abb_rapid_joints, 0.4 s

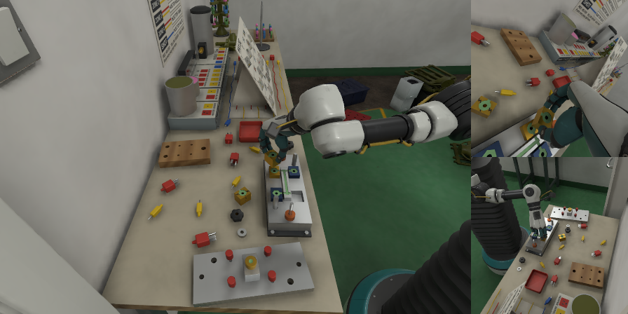R joints 14 17 81 -21 -85 73, 459 -454 102, 0 -4 -100, 24 -97 4, 30, tips 15 24 124, 23 69 125, 6 69 125, -10 43 56, -22 42 51. Torso joints 443. Base. Camera 701 3 550, -21 -71 -67, -95 32 -4
MoveAbsJ [14.4,16.6,81.3,-21.4,-84.5,73.3], vmax, fine, tool0;
g_MoveTo 30.4;
Set_thumb [14.8,23.5,124.0];
Set_index [23.1,69.0,125.3];
Set_middle [5.6,68.9,125.0];
Set_ring [-10.3,43.0,55.8];
Set_little [-21.8,41.6,50.9];
Set_torso [443.0];
Set_base [0.0,0.0,0.0];

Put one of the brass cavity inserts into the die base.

MoveAbsJ [13.6,16.7,82.7,-21.4,-85.2,73.4], vmax, fine, tool0;
g_MoveTo 15.8;
Set_thumb [17.1,48.2,116.8];
Set_index [21.8,56.4,122.1];
Set_middle [6.0,57.5,120.6];
Set_ring [-10.6,43.3,55.6];
Set_little [-21.4,41.5,50.8];
Set_base [0.1,-0.1,0.0];
